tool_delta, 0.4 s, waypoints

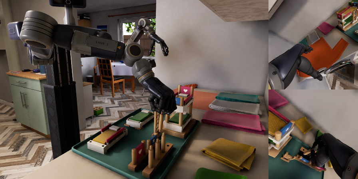R 98 242 581, 0 100 0, 84 0 -54, 0, tips 18 35 106, 20 53 108, 7 44 65, -10 41 58, -21 41 52. L 159 63 1235, 0 100 0, -84 0 54, 96, tips 15 12 123, 21 -106 124, 4 -106 125, -13 -107 122, -28 -104 102. Base. Camera 374, 0 25 97, 100 1 0

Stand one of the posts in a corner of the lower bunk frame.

R522415488498500500500t501503498i500496497m500500499r499500500l500500500 L500501500500500500500 B500500500
